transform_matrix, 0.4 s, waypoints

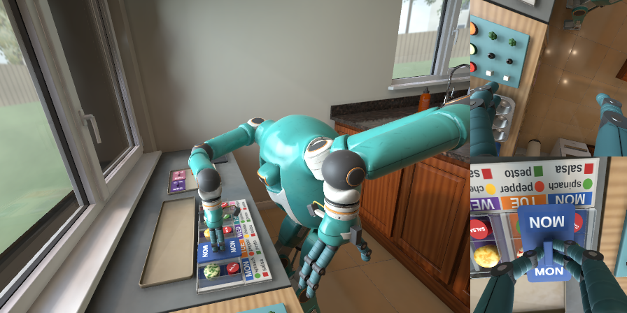R 433 163 82, 0 3 -100, 23 97 3, 9, tips 0 -14 145, 12 12 146, -12 12 146. L 252 483 192, -1 2 -100, -100 -5 1, 126, tips 0 83 141, 12 -82 142, -12 -82 142. Base. Camera 551 765 604, -30 -89 -34, -93 35 -9
right matrix: -0.972 0.233 -0.004 0.433 0.233 0.972 0.031 0.163 0.011 0.029 -1.000 0.082; gripper: 0.009; thumb: 0.000 -0.014 0.145; index: 0.012 0.012 0.146; middle: -0.012 0.012 0.146
left matrix: 0.048 -0.999 -0.007 0.252 -0.999 -0.048 0.019 0.483 -0.020 0.006 -1.000 0.192; gripper: 0.126; thumb: 0.000 0.083 0.141; index: 0.012 -0.082 0.142; middle: -0.012 -0.082 0.142
base: 0.000 0.000 0.000

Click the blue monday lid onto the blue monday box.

right matrix: -0.973 0.231 0.002 0.451 0.231 0.972 0.032 0.209 0.005 0.032 -0.999 0.072; gripper: 0.000; thumb: 0.000 0.001 0.138; index: 0.012 0.001 0.142; middle: -0.012 0.000 0.141
left matrix: 0.035 -0.999 -0.002 0.252 -0.999 -0.035 0.010 0.483 -0.010 0.002 -1.000 0.192; index: 0.012 -0.083 0.141; middle: -0.012 -0.083 0.142
